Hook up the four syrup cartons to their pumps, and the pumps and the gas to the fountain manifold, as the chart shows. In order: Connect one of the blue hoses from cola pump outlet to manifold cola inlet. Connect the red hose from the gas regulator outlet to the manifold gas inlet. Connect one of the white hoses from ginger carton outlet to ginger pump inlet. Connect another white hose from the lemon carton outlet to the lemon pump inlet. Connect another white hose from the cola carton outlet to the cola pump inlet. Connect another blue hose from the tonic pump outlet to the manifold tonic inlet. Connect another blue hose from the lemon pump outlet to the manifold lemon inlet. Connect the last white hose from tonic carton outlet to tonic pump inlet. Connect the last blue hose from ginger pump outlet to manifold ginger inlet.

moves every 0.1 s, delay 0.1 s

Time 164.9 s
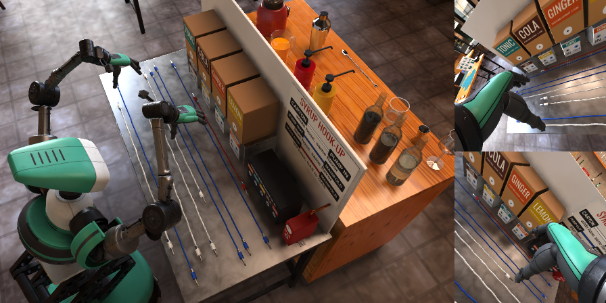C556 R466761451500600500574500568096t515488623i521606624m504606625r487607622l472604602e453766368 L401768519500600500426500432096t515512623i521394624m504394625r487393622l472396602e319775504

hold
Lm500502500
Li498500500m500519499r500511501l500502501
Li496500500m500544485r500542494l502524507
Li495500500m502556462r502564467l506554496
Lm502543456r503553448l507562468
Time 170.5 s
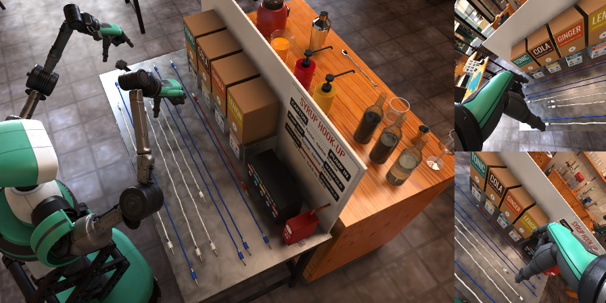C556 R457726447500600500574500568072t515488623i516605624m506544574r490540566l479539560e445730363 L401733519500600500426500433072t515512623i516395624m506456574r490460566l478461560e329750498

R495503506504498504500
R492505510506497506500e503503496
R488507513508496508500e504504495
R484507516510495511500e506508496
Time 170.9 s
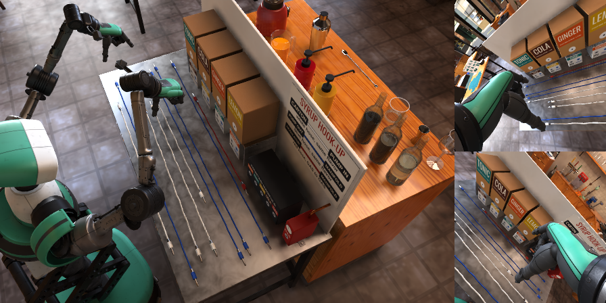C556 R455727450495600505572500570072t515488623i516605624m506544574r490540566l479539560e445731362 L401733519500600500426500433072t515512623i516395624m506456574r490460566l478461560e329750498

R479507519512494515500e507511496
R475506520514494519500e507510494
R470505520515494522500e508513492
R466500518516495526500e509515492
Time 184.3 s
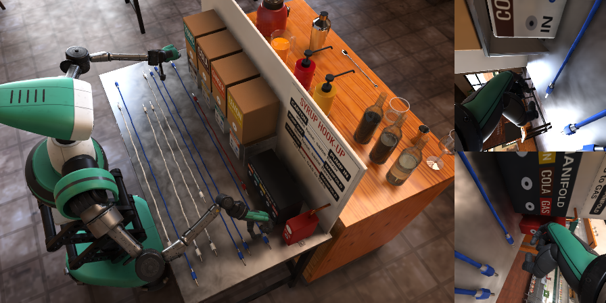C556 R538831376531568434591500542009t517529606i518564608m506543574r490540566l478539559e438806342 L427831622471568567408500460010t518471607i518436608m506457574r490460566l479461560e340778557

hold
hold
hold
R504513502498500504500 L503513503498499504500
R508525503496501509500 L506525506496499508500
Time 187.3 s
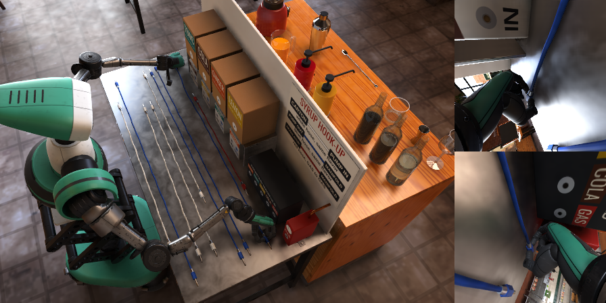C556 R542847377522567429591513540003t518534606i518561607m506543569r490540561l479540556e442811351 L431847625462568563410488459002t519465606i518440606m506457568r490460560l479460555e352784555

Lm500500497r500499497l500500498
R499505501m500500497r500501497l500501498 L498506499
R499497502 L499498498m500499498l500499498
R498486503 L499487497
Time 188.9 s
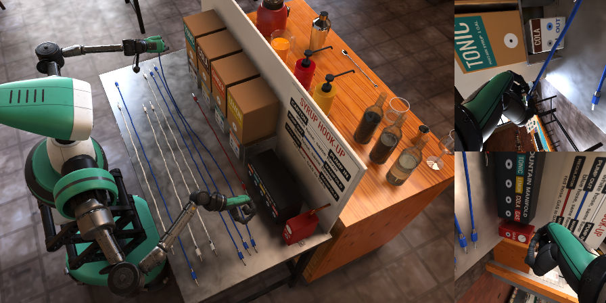C556 R525801380562556446565501576000t518541604i520552605m506545563r490543556l478542551e429778322 L419801609498557582400499499003t518465606i519441607m506455563r490457555l478458551e315768551

Rt500502502i500499502r500498509e496478499 L498495499t502480488i503518488l501500500
R501500500t501505498i501495498m500501502r500500502l500500502 Lt501485491i502515491m500500499r500499500
Rt502514491i503487491m500500498r500500498l500501498 Lt501489494i502511494r500499499l500500499
Rt502514491i503486491m500500497r500500497l501500497 Lt500490495i500510495
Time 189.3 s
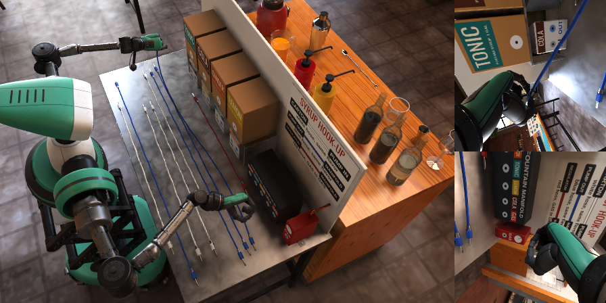C556 R525799380564556448563500577000t518541606i519552608m507543574r490540565l479539559e427763320 L419799608501556583400500501002t518465606i522441608m506455562r490457555l478458551e312767550

Rt501509495i501491495m500500497r500500497l501501497 Lt501490495
R499499500t501504497i501497498m500500497r500500497l501501498 Lr500500501l501500500
Rt500501499i500500499m500500497r500500497l500500498 L500500500
Rt500500499i499500500m500500497r500500497l500500498
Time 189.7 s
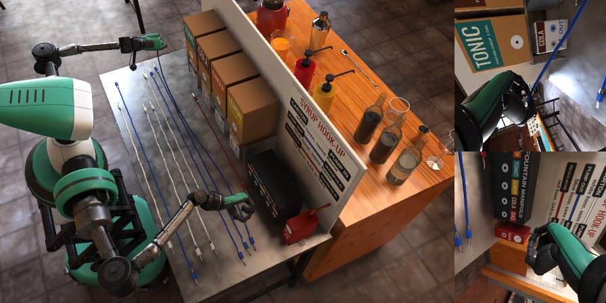C556 R525798380564556448563500577000t518541606i521551607m507543570r490541562l479540556e427763320 L419798608501556583400500501003t518465606i518441608m506455562r490457555l478458550e312767550

Rm500500497r500501498l500500498
Rm500501498
Ri500499499m500501500r500501500l500501500
Rl500500501
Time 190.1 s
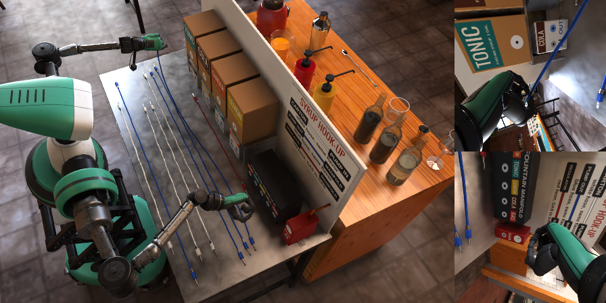C556 R525798380564556448563500577000t517540606i520552608m507544567r490541559l479540554e427764320 L419798608501556583400500501003t518465607i518441608m506455562r490457556l478458550e312767550

Rm500500501r500500501
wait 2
R502516498502507501500m500500501e508543505
R503531496503515502500t500497500i499504500m500500503r500500502l500500502e513574512
R504539496504518503500t500491501i499510501m500500505r500499505
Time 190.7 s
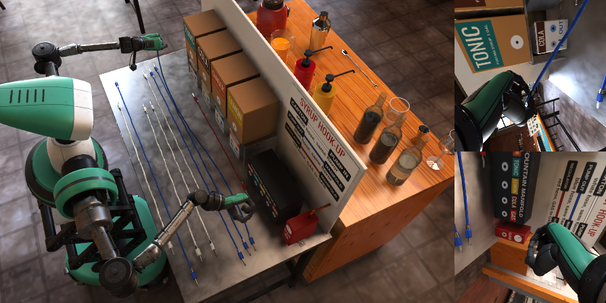C556 R525800380561557446566500575000t517540605i520552607m507544568r490541560l478540555e428770320 L418798608501556583400500501003t518465607i518441608m506455562r490457556l478458550e313767550

R504538497504518503500t500489501i499512501m500500505
R503537497504517502500t500491501i498509500m500500504r500499503l500500502
R502536497503517502500i499504500r500500502
R503536496503518503500t500499500l500500502
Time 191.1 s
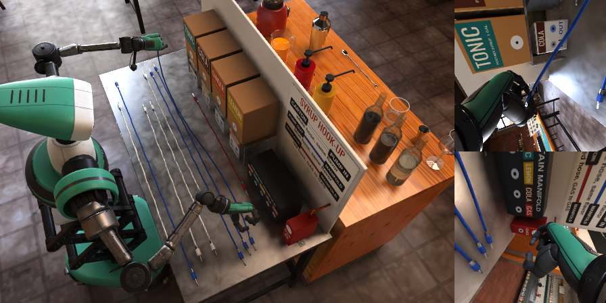C556 R526817377543564436584499555008t517530606i518564608m507544573r490540565l478540557e433794329 L419799608501556583400500501003t518465607i518441608m506455562r490457556l478458550e313767550

R503534497503517502500
R502522499502510501500l501499502
hold
hold
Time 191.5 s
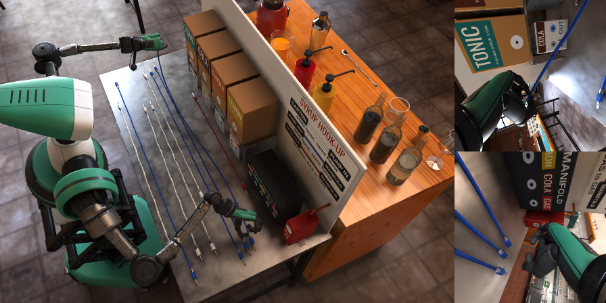C556 R527831376526568431594500535010t517529606i518565608m507544574r490540566l478540559e435805337 L419799608501556583400500501003t518465607i518441608m506455562r490457556l478458550e312767550

hold
R501504499498501507500
R503510499496501513500
R504516501496500512500
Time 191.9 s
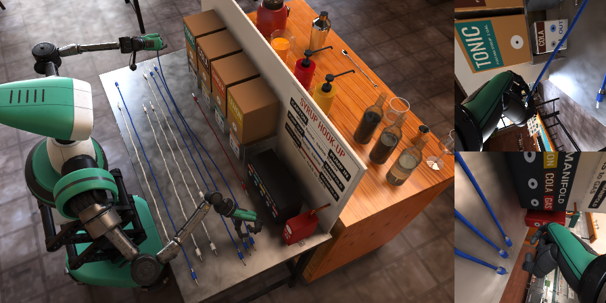C556 R526832376522568430594504534010t517529606i518565608m507544574r490540566l479539560e436805339 L419798608501556583400500501003t518465607i518441608m506455562r490457556l478458550e312767550

R503521501497500508500
R501522500498500505500
R501521500499500502500
R502517500
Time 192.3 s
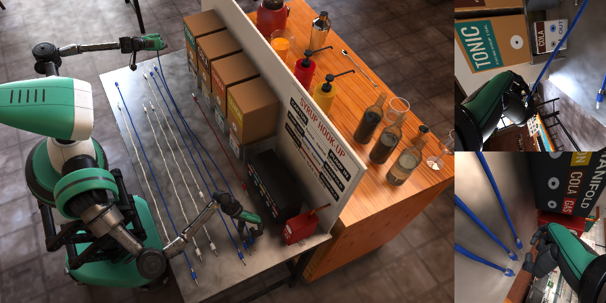C556 R528839376513567427593518533010t517529606i518565608m507544574r490540566l479539560e439808344 L419799608501556583400500501003t518465607i518441608m506455562r490457556l478458550e313767550

R503513501
R508507503
R513502504
R512497505501500497500
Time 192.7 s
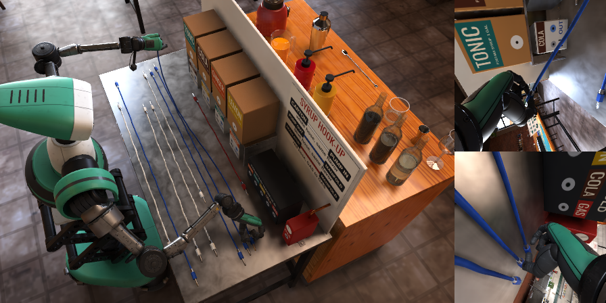C556 R529846376512567427592519533010t517529606i518565608m507544574r490540566l479539560e439810347 L419798608501556583400500501003t518465607i518441608m506455562r490457556l478458550e312767550

R509494504503500493500
R504489501504500488500
R500487499505500486500
R499491499503499491500 Lt501490495i502510494m500500501l500500501
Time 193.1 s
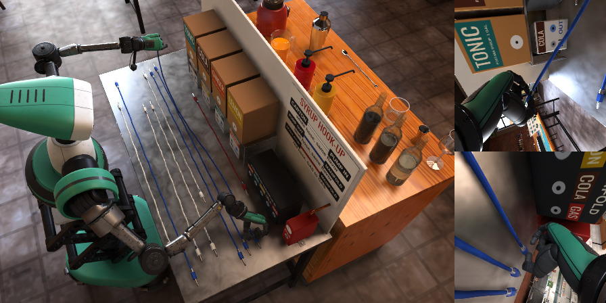C556 R534845378517568429594512533010t517529606i518565608m507544574r490540566l479539560e439810347 L419799608501556583400500501003t518465607i518441608m506455562r490457556l478458550e313767550

hold
hold
hold
hold
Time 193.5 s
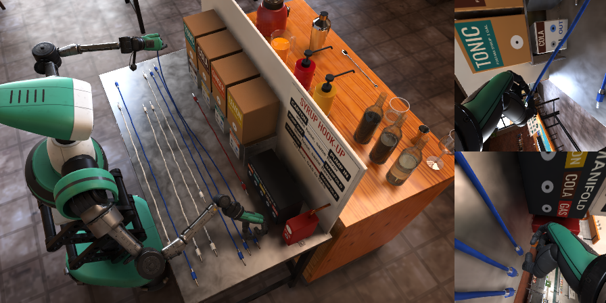C556 R534842378525568431594500534010t517529606i518565608m507544574r490540566l479539560e437810344 L419799608501556583400500501003t518465607i518441608m506455563r490457556l478458551e312767550

hold
R497505500498497505500
R494510499496494511500
R495511499496494512500
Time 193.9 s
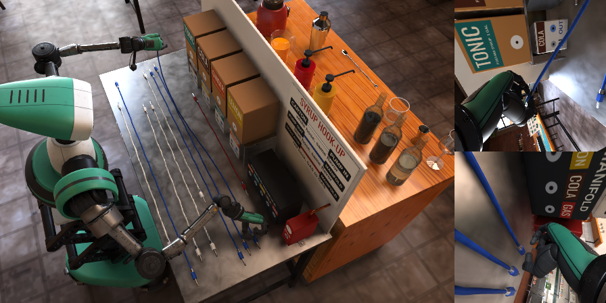C556 R533843378523568430593506537010t517529606i518565608m507544574r490540566l479539560e438810344 L419798608501556583400500501003t518465607i518441608m506455563r490457556l478458551e312767550

R498509501496495510500
R501506502498497505500
R504503503
R504502501501500498500
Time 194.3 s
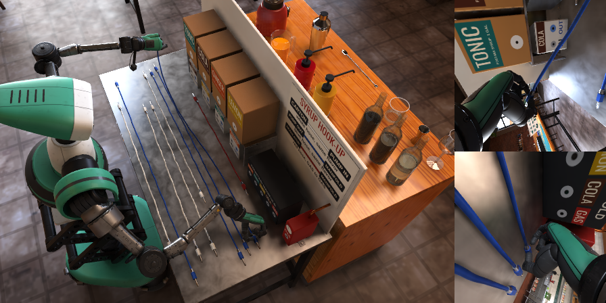C556 R532847378520567429589518542010t517529606i518565608m507544574r490540566l479539560e439810346 L419799608501556583400500501003t518465607i518441608m506455563r490457556l478458551e312767550

R501503500501500497500
R499505500501500497500
R500507500501500498500
R500507499
